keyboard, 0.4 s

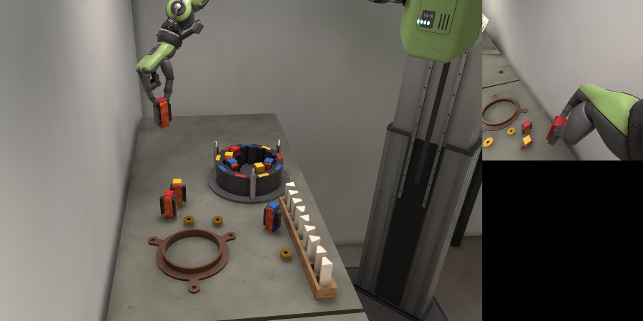R -195 440 1056, 15 97 -19, -81 1 -59, 6, tips 15 32 124, 15 62 125, 7 44 63, -10 42 56. Base. Camera 725, 1 50 86, 100 -2 0

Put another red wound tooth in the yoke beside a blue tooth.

> d5 r5 w4 x6 B -85 -4 5.1
